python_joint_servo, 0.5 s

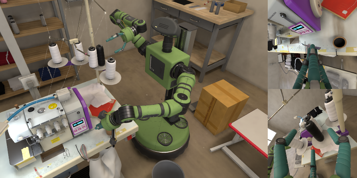R joints 147 42 -83 136 77 -96 -86, 404 -113 1115, 97 0 -26, 0 -100 -2, 92. L joints 100 42 -89 58 120 -66 -63, 674 218 876, 41 -56 -72, -91 -33 -26, 2. Torso joints 489. Camera 841 795 1621, -42 -63 -65, -83 55 0
right.servo_j([2.568, 0.729, -1.453, 2.372, 1.340, -1.668, -1.506])
right.gripper.move(0.092)
left.servo_j([1.746, 0.736, -1.560, 1.012, 2.102, -1.146, -1.103])
left.gripper.move(0.002)
torso.move(0.489)

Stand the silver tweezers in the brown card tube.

right.servo_j([2.569, 0.729, -1.452, 2.370, 1.341, -1.668, -1.508])
left.servo_j([1.827, 0.823, -1.638, 1.171, 2.156, -1.109, -0.319])
left.gripper.move(0.000)
